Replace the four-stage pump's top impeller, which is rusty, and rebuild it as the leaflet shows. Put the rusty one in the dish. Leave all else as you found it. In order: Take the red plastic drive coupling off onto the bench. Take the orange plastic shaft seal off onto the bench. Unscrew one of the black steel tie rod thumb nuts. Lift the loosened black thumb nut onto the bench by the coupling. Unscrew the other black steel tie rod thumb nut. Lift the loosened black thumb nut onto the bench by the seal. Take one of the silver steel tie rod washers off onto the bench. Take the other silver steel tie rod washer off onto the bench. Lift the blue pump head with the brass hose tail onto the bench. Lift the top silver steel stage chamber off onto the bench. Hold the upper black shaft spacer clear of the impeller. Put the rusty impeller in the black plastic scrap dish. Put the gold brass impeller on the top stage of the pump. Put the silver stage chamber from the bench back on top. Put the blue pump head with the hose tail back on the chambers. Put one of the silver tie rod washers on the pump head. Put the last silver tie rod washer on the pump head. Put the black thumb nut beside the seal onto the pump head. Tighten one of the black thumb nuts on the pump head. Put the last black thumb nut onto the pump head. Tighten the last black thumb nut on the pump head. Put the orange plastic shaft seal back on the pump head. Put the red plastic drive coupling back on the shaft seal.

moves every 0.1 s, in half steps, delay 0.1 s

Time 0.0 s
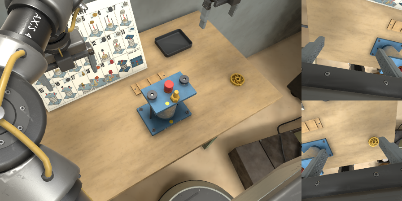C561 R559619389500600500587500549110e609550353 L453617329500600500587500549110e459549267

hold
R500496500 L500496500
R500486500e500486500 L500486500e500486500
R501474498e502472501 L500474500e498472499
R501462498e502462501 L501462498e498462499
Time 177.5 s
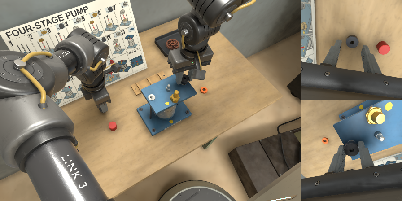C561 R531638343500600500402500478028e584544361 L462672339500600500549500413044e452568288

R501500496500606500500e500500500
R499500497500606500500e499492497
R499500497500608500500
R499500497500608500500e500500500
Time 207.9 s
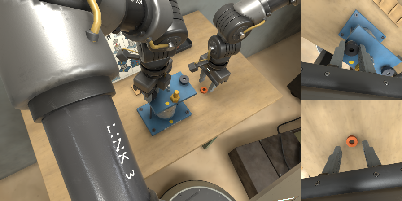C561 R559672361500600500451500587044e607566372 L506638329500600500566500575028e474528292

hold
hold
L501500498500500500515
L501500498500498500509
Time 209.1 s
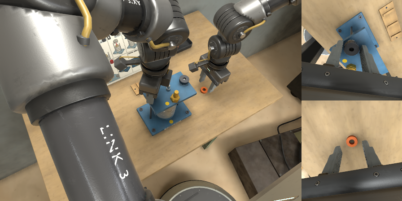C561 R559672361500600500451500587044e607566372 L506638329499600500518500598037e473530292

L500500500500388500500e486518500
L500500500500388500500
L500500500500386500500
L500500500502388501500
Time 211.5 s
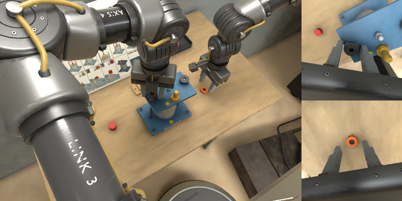C561 R559672361500600500451500587044e607566372 L506638329500600500599500487037e463547293

hold
L500500500500502500481
hold
hold
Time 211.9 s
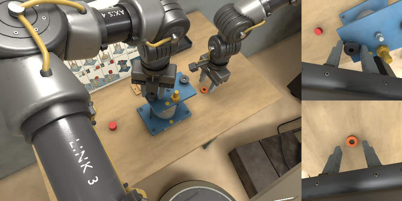C561 R559672361500600500451500587044e607566372 L506638329499600500599500487037e463547293

hold
hold
hold
L500500500500506500500
L500500500500546500500e506484499
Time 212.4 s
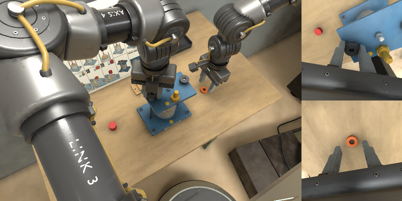C561 R559672361500600500451500587044e607566372 L506638329500600500599500487029e463547293

L500500500500588500500
L500500500500608500500
L500500500500610500500
L500500500500612500500e510476500
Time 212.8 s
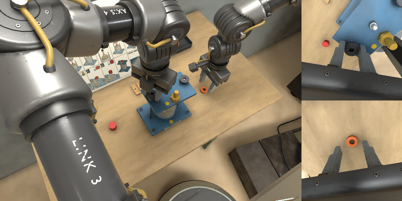C561 R560672361500600500451500587044e607566372 L506638329500600500578500438029e464544293

L500500500500612500500
L500500500500612500500
L500500500500614500500e513478499
L499500502500612500500
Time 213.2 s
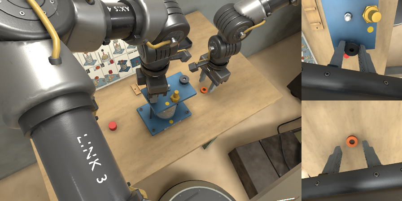C561 R559672361500600500451500587044e607566372 L506638329500600500507500400029e466540293

L499500502500610500500
L499500502499612502500e516476499
L499500502499612502500
L499500502500610500500
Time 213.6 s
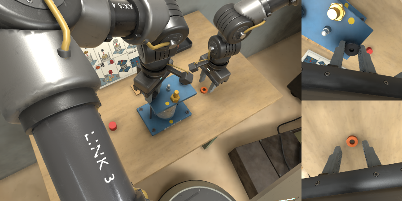C561 R559672360500600500451500587044e607566372 L506638329500600500431500428029e469535292

L499500502500612500500e517478500
L499500502500612500500
L501500503500610500500e512490501
L501500503500612500500e504498501
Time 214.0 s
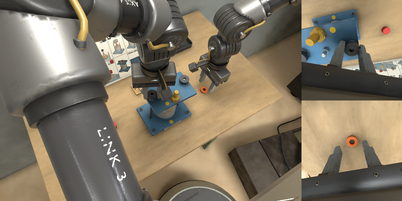C561 R559672360500600500451500587044e607566372 L506638329500600500400500502029e472531292

L501500503500614500500
L501500503500612500500e499502502
L501500503500612500500
L502500501500614500500e498500499
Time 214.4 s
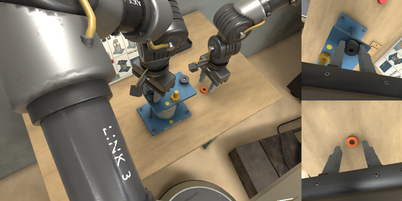C561 R559672361500600500451500587044e607566372 L506638329500600499442500581029e473530292

L502500501500612500500
L502500501500612500500e500498500
L502500501500612500500e493506500
L502500501500612500500
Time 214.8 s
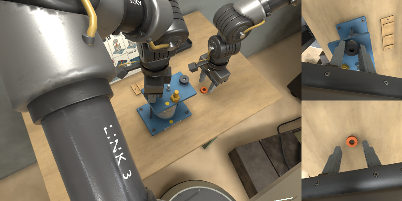C561 R559672361500600500451500587044e607566372 L506638329499600500511500599029e474530292

L502500501498604499500
L502500501498566499500
L502500501500526500500
hold
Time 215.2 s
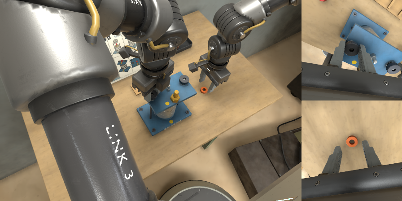C561 R559672361500600500451500587044e607566372 L506638329500600500572500570029e474529292

hold
L500500500500498500515
L500500500500498500508
hold
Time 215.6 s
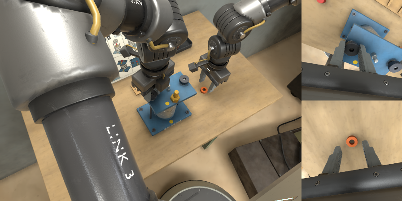C561 R559672361500600500451500587044e607566372 L506638329500600500573500568039e474529292

hold
L501500498500492500500
L501500498500454500500
L500500500500412500500
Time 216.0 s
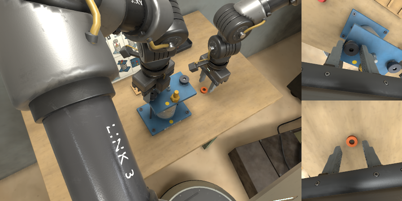C561 R559672361500600500451500587044e607566372 L506638329500600500569500573037e474529292

L500500500500392500500
L500500500500390500500e486516500
L498500499500390500500
L500498500502388501500
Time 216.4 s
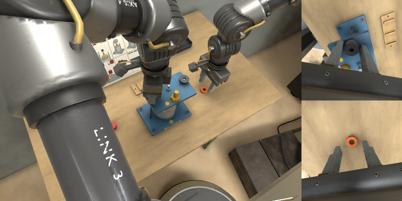C561 R559672361500600500451500587044e607566372 L506639329500600500498500600037e471533293

L500500500502388501500
L500500500500388500500
L500500500500388500500e487518501
L500500500500388500500
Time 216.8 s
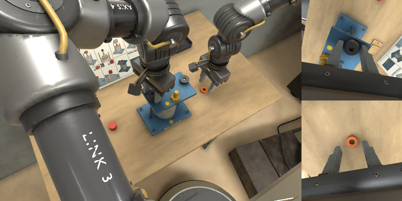C561 R559672361500600500451500587044e607566372 L506638329500600500424500565037e467537293

L501500498500390500500
L501500498500390500500e490520500
L500500500502388501500
L500500500502388501500
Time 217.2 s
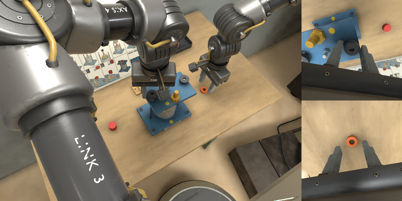C561 R559672361500600500451500587044e607566372 L506638329500600500401500488037e465542293

L500500500500388500500e493516500
L500500500500388500500
L500500500500388500500e497506501
L499500497500388500500e500498500
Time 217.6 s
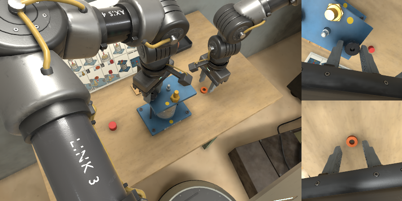C561 R559672361500600500451500587044e607566372 L506638329500600500442500419037e463546293

L501500498500388500500
L501500498500388500500e504494501
L500500500500388500500
L500498500500390500500e502502501
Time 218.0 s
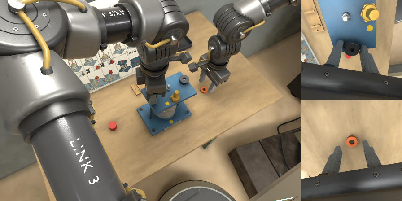C561 R559672361500600500451500587044e607566372 L506638329500600500521500402037e463545293

L500500500500388500500e503492499
L500500500500388500500
L500500500500388500500e497508501
L500500500500396500500
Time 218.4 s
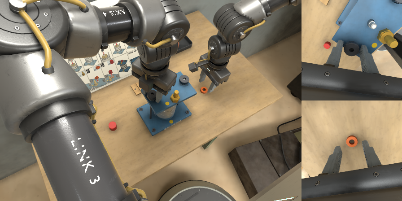C561 R559672361500600500451500587044e607566372 L506638329500600500586500450037e464545293

L500500500500434500500
hold
hold
hold
